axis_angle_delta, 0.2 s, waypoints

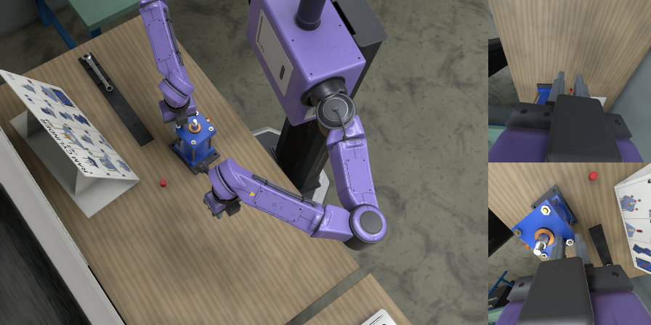R 406 4 175, 0 0 -100, 100 -6 0, 22. L 402 320 261, 0 0 -100, 98 17 0, 22. Base. Camera 667 755 1688, -24 -34 -91, -91 40 9

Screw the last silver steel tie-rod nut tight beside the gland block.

right position: 0.0 0.0 -0.1; rotation: 0.00 -0.01 1.00 36.5
left position: 0.0 -0.1 0.0; rotation: 0.93 0.08 -0.36 0.1
base: 0.0 0.0 0.0
